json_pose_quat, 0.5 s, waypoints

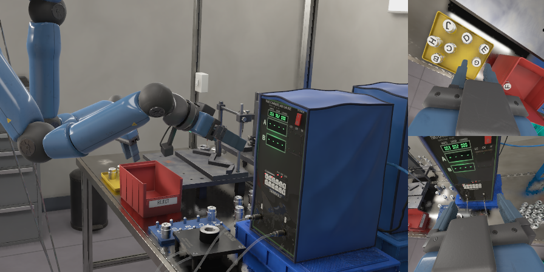R 721 -107 398, 60 64 -49, 73 -69 0, 94. L 242 542 125, 18 26 -95, 84 -54 1, 39. Base. Camera 925 -1307 707, -21 95 -24, 97 22 4
{"right": {"position": [0.721, -0.107, 0.398], "rotation": [0.200, -0.791, -0.342, -0.466], "gripper": 0.094}, "left": {"position": [0.242, 0.542, 0.125], "rotation": [0.072, -0.867, -0.472, -0.140], "gripper": 0.039}, "base": [0.000, 0.000, 0.000]}

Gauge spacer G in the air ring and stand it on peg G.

{"left": {"position": [0.245, 0.532, 0.049], "rotation": [0.082, -0.843, -0.514, -0.134]}}
